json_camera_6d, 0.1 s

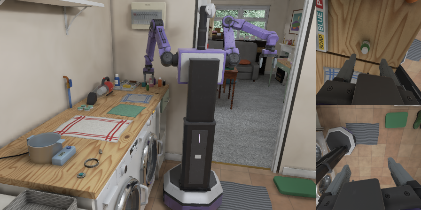R 831 -297 1779, -1 94 33, 100 2 0, 94. L -84 -218 2138, -2 94 33, 99 6 -12, 60. Base. Camera 1509, 1 -94 -33
{"right": {"position": [0.831, -0.297, 1.779], "rotation": [0.010, -0.332, 0.943, 1.000, 0.017, -0.005], "gripper": 0.094}, "left": {"position": [-0.084, -0.218, 2.138], "rotation": [0.131, -0.330, 0.935, 0.991, 0.059, -0.118], "gripper": 0.060}, "base": [0.000, 0.000, 0.000]}

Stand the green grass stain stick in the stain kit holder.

{"right": {"position": [0.831, -0.297, 1.780], "rotation": [0.010, -0.332, 0.943, 1.000, 0.017, -0.005], "gripper": 0.094}, "left": {"position": [-0.094, -0.212, 2.159], "rotation": [0.131, -0.330, 0.935, 0.991, 0.059, -0.118], "gripper": 0.056}, "base": [0.000, 0.000, 0.000]}
